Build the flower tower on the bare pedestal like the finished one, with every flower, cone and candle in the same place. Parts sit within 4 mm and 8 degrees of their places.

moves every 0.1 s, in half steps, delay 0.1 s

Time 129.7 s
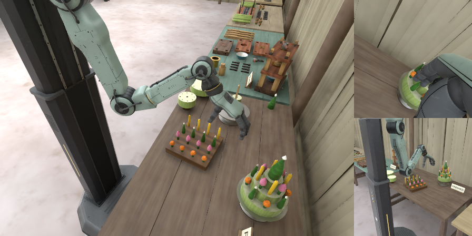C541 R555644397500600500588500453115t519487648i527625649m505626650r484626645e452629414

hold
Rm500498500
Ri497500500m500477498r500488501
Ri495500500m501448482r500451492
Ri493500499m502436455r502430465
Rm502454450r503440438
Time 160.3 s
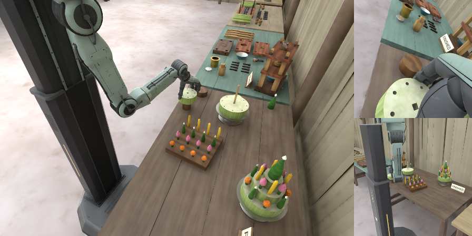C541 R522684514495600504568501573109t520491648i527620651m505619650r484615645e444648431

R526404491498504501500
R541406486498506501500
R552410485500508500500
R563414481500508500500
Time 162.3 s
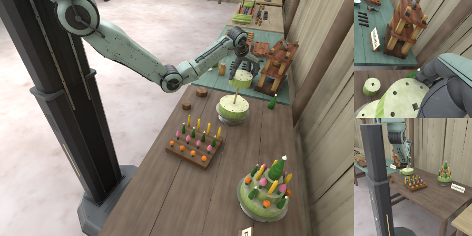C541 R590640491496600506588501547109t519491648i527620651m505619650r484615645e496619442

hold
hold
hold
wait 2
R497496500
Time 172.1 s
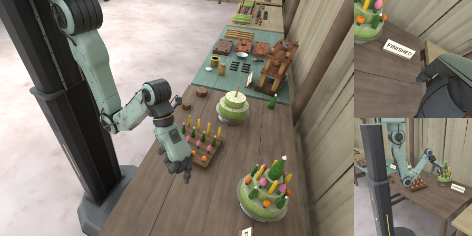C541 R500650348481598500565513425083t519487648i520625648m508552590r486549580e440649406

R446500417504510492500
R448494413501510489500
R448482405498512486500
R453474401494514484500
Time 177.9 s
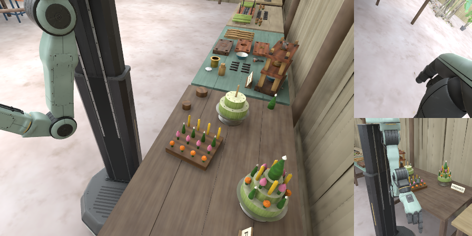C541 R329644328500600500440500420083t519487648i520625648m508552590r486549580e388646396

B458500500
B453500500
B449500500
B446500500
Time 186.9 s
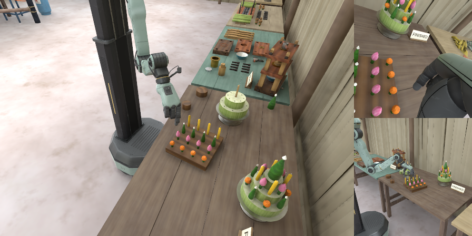C541 R500667430500600502537502407056t520503649i520603650m508552590r486549580e456645529

R500558450496512498500t500510500i500489500
R501530476494506500500t500510500i500489500
R499512493t500509500i500489500
R500502500t500509500i500495500
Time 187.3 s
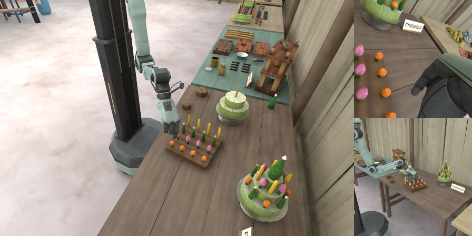C541 R500678420500600500529500404037t520515649i520589650m508552590r486549580e458644525

Rt500510500i500496500
R500500500500500500500t500506500i500499500
Rt501505499i501490499m500500499r500500499
Rt500501500i500499500m500501500r500499500
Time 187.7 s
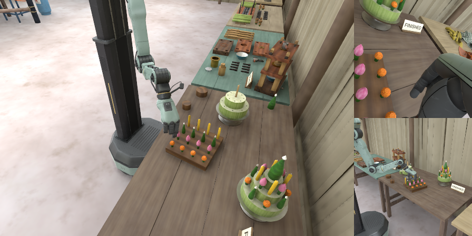C541 R500678421500600500529500404024t520525649i520584650m508552590r486549580e458644526

Rt500503500
Rm500500501r500500501
hold
hold
hold
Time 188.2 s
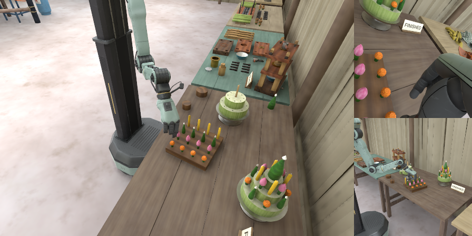C541 R500678421500600500529500404021t520528649i520583650m508553590r486548580e458644526

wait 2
R501508502
R503520500
R500542500
R500562500
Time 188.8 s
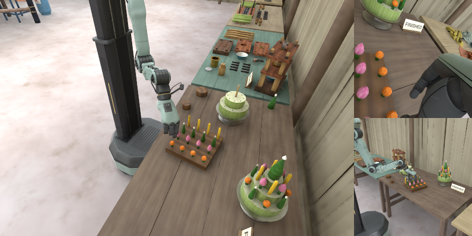C541 R500681421500600500529500404021t520528649i520583650m508553590r486548580e457645526

R500572500
R500568500t500503500i500498500
R500548500t499506500i500495500
R500526500i500495500
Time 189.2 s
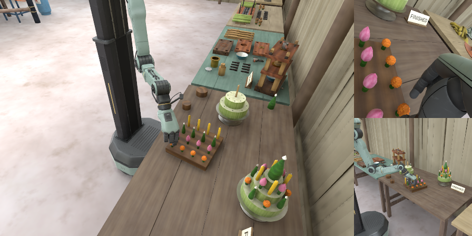C541 R500695421500600500529500404020t520529649i520583650m508552590r486548580e457645528

R500510500t499505500i500495500
Rt500505500i500495500
Rt500505500i500494500
Rt501505500i501494500
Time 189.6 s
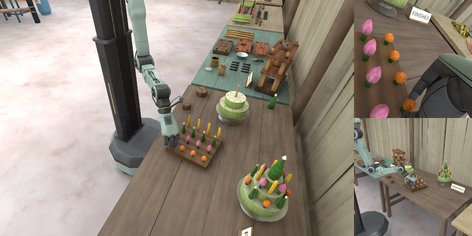C541 R500699420500600500529500404010t519535649i521577650m508552590r486548580e457645528

Rt501503499i501496499m500500499r500500499
Rt501506498i501494498m500500496r500500496
hold
R500492500t501509498i501493498m500500496r500500496
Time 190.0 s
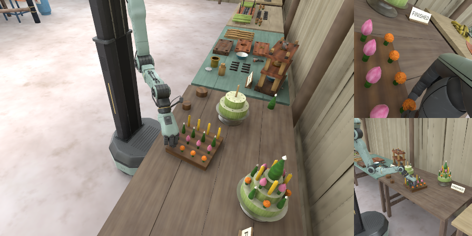C541 R500698420500600500529500404008t519536649i521575650m508553588r486549578e457645528

R500480500m500500496r500500497
R501454502m500500496r500500497
R504426505m500500496r500500497
R513402512500496500500
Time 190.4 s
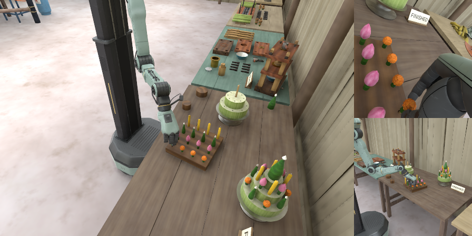C541 R500693421500600500529500404008t520537649i521575650m508553583r486549574e457645528

R526390525500492500500i501492498m500500497r500501498
R544392539503486500500
R558400550503482500500
R565406558501480502500r500501499
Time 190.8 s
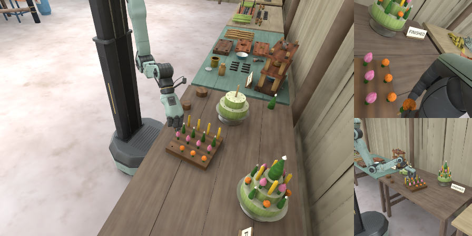C541 R506671426500600499535499406008t520537649i521575650m508553580r486549571e459644527

R568412563501478502500
R575422567503476500500
R580438574503474500500
R587460578503472500500
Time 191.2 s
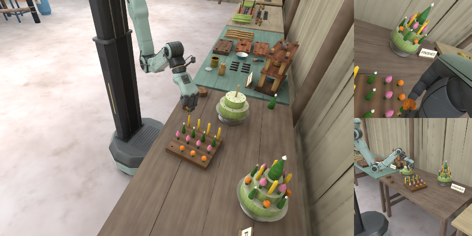C541 R521651439499600499549500413008t520537649i521575650m508553579r486550570e466642524

R591480580502470499500
R591494583502470499500
R591498583502472499500
R591500583502472499500
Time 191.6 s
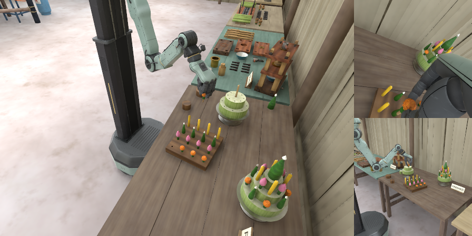C541 R541646457499600499567500426008t520537649i521575650m508553579r486550570e473641527

R591500583502470499500
R591500583500470500500
R591500583500472500500
R591500583502472499500
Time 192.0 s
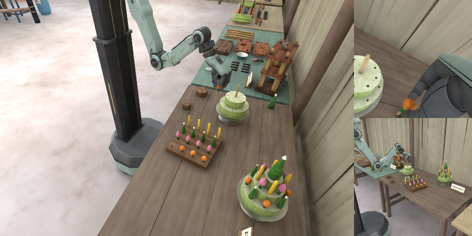C541 R562646475499600499582500443008t520537649i521575650m508553579r486550570e481640531

R590500581502472499500
R590510581502472499500
R588522580502472499500
R576550572502474499500
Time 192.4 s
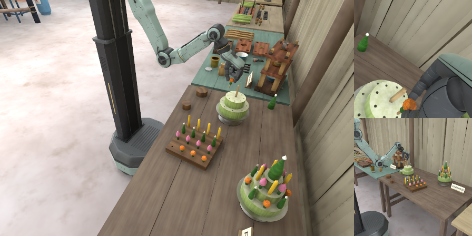C541 R584647495498600499593501464008t520537649i521575650m508553579r486550570e492636535

R562576558500480497500
R538586536500488497500
R519580516500494497500
R507558505
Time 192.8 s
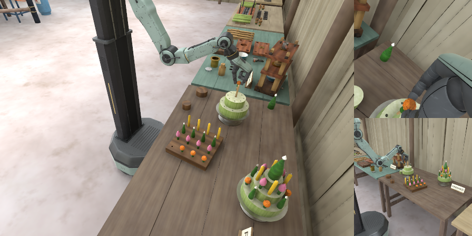C541 R596661505498600499597502476008t520537649i521575650m508553579r486550570e493636538

R500532500
R499512498
R499504498
R499500498500500500500
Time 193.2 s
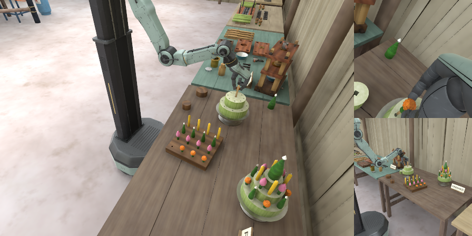C541 R597669506499600499597501477008t520537649i521575650m508553579r486550570e491638539

hold
hold
R499502498499500496500
R496504498499500493500
R494504500501500492500
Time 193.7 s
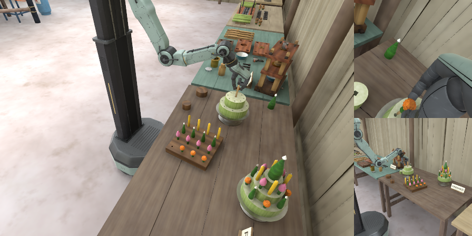C541 R597670506500600499597499477008t520537649i521575650m508553579r486550570e490638540

R496502498501500492500
R499508498499500496500
R500514500
R500518500
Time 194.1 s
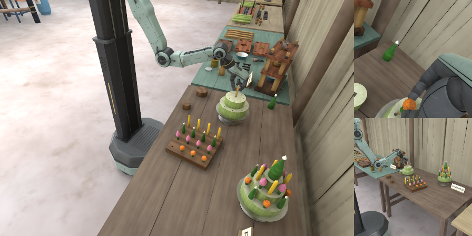C541 R596671505506600498597494477008t520537649i521575650m508553579r486550570e487640540

R500520500
R500520500
R500520500t501506499i501494499
R500516500t500502500i500498500
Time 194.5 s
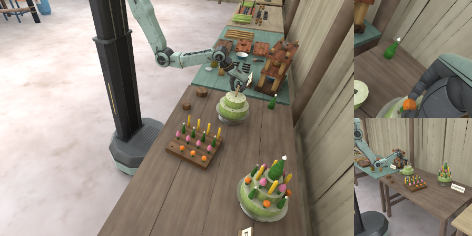C541 R596676505505600498597494477008t520537649i521575650m508553579r486550570e486640541

R500512500t500499500i500501500
hold
Rt500499500
Rt500499500i500501500
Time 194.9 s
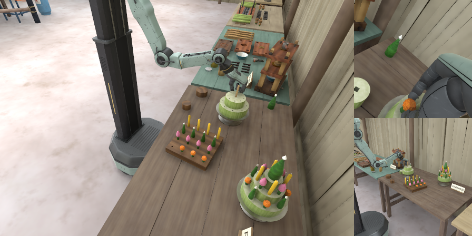C541 R596678505505600498597494477010t519536649i521576651m508553579r486550570e485641541

Rt500497500i499503500
Rt500494499i499507499m500500503r500499503
Rm500500506r500498506
Ri499504500m500500506r500499506
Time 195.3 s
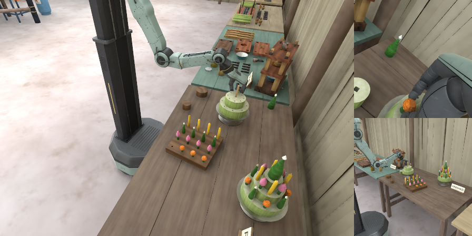C541 R596678505505600498597494477014t519533649i521579650m508553580r486550571e485641541

Rm500500506r500499505
R500492500m500499504r500500503
R500478500i500499500m500500503r500500503
R497448497
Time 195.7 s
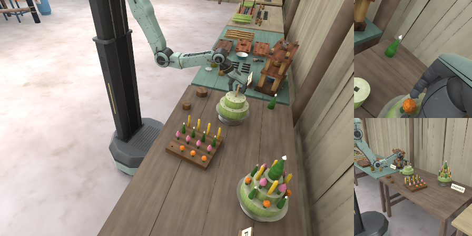C541 R596676505506600498597494477019t519529648i520584650m508552588r487548578e486640541

R491418489500502500500m499501501
R477398472500508500500
R461390454501514502500
R447398437501520502500m500500501
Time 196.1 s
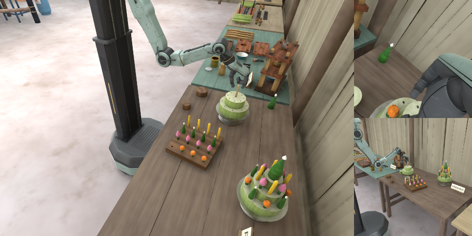C541 R594661503506600498596494474020t519529648i520583650m508552589r486549580e488639539

R436416424500524503500
R424442413501528504500
R417464405503530503500
R417484402503532503500
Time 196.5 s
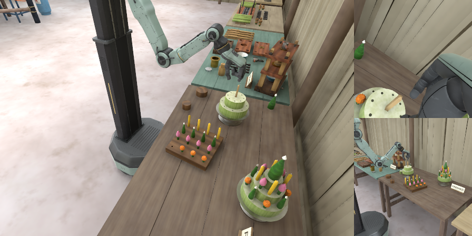C541 R577641484505600498589495455020t519529648i520583650m508552590r486549580e487637531

R416496401500532503500
R415502402500532503500
R413502400501532504500
R416502401501532504500
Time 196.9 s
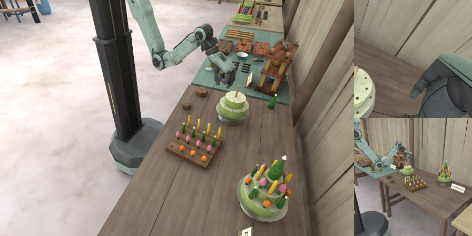C541 R558640463503600498576496435020t519529648i520583650m508552590r486549580e480638524

R416506401500532503500
R417522402500530503500
R420540408501528502500
R425564414501528502500
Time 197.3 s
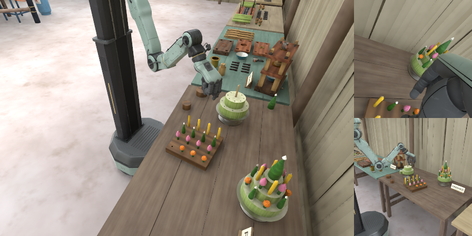C541 R541642444501600499561498420020t519529648i520583650m508552590r486549580e476638520

R431582422498526501500
R437592425498524501500
R439596428498524501500
R440592432498522501500
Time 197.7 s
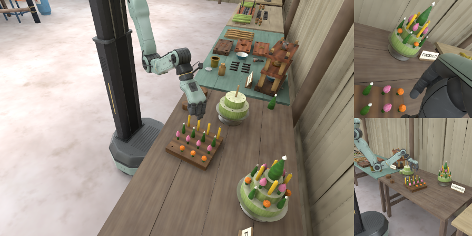C541 R524662425501600500542500409020t519529648i520583650m508552590r486549580e467640518

R446584439498520501500
R464558457498514501500
R482530479497508500500
R494512492
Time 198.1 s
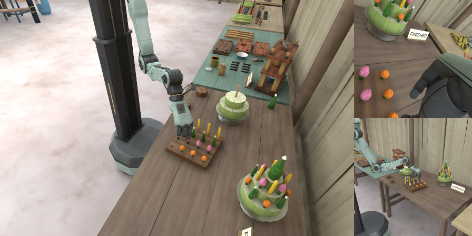C541 R514676414500600501530501405020t519529648i520583650m508552590r486549580e465639516

hold
R500500500
hold
R500502500
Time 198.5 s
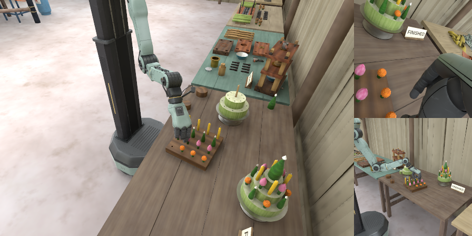C541 R513678413500600500529500404020t519529648i520583650m508552590r486549580e464640517

R501508502
R501518502
R500542500
R500564500
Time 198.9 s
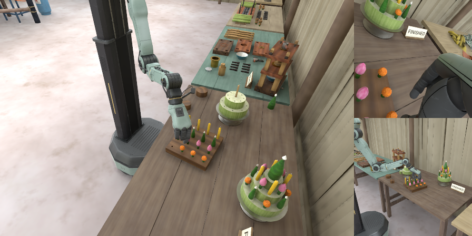C541 R513681413500600500529500404020t519529648i520583650m508552590r486549580e464640517

R500572500
R500570500500500500500t500501501i500497500
R500550503t500504501i500494500
R500526503t500504500i500493500
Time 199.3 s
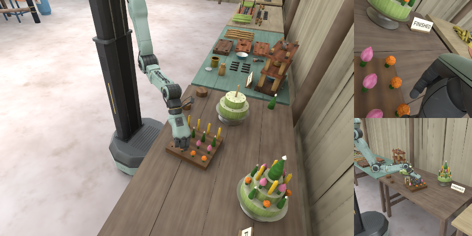C541 R513695413500600500529500404019t519529648i520583650m508552590r486549580e464640518

R500510500t500506500i501493500
Rt500506500i501493500
Ri501493500
Rt500501499i500497499
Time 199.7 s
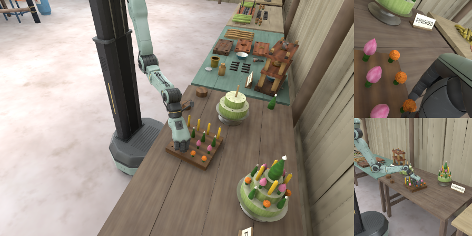C541 R513699413500600500529500404010t519535649i521575651m508552590r486549580e464640518

Rt501505498i501494498m500500498r500500498
Rt501507498i501494498m500499496r500500496
R500498500t501508498i501493498
R500492500m500500496r500500496
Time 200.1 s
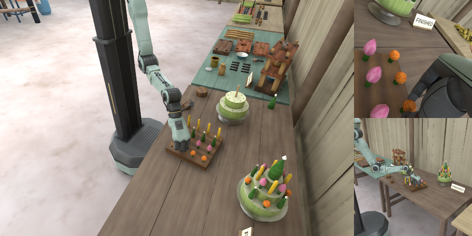C541 R513699413500600500529500404009t519535649i521573650m508552587r486549577e464641518

R501480502m500500496r500500497
R504452505t501507499m500500496r500500497
R507424512500502500500m500500496r500501497
R519404529500506500500
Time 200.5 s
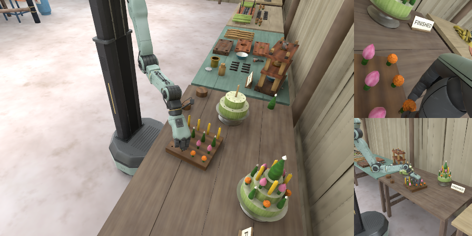C541 R513693413500600500529500404008t519535649i521573650m508552583r486549574e464641519

R534398547501508502500m500501497r500501498
R550410568501512502500
R561428585501516502500
R569456594501518502500
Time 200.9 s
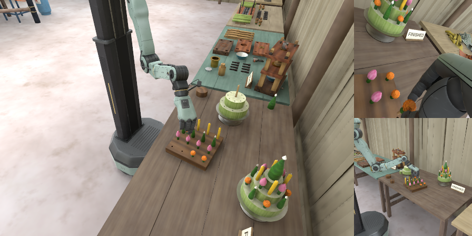C541 R522670426500600499521499402009t519535649i521573650m508553579r486550571e468642524

R571480600503518500500
R574494603503518500500
R574498603501518502500
R574500603501518502500
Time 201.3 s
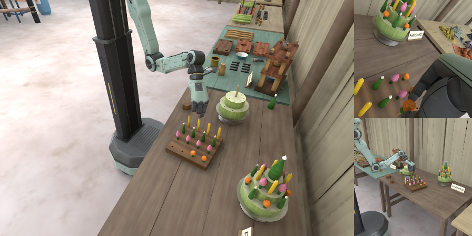C541 R538666447500600499507499400009t519535649i521573650m508553579r486550571e475642532

R574500603503518500500
R572500601503518500500
R572502601503518500500
R572500601501518502500
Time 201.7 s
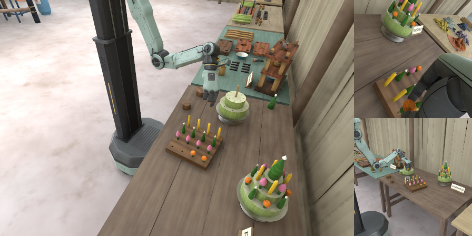C541 R554666469500600500493500400009t519535649i521573650m508553579r486550571e484641539

R573500598500518500500
R564504588502514499500
R551508572503512500500
R533514545503508500500
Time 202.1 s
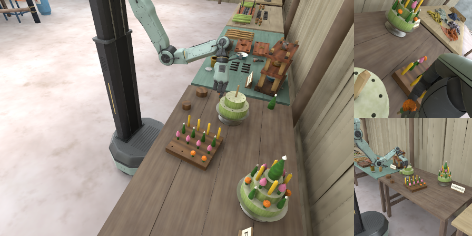C541 R568666488500600499481499402009t519535649i521573650m508553579r486550571e492637543

R517520523502504499500
R506514508
R501504502
hold
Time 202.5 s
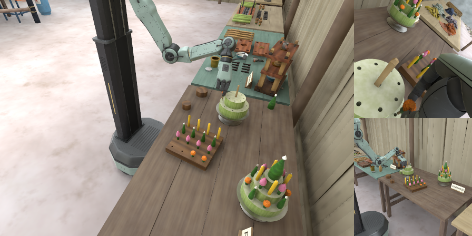C541 R573669494500600500477500403009t519535649i521573650m508553579r486550571e496636545

hold
R499504498
R499508498
R500510500498500501500
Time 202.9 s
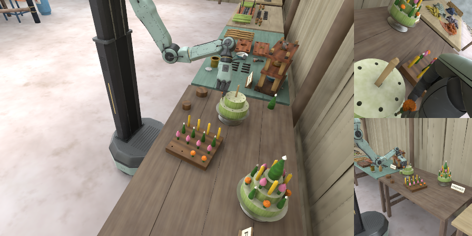C541 R573670494500600500477500403009t519535649i521573650m508553579r486550571e496636545

R500514500
R500518500
R500520500
R500520500
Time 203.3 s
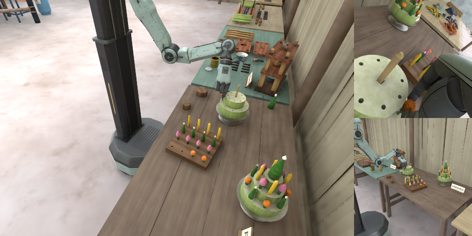C541 R573674494499600500477499403009t519535649i521573650m508553579r486550571e495636545

R500518500t501505499i501495499
R500514500t500502500i500498500
R500512500t500499500i500501500
hold
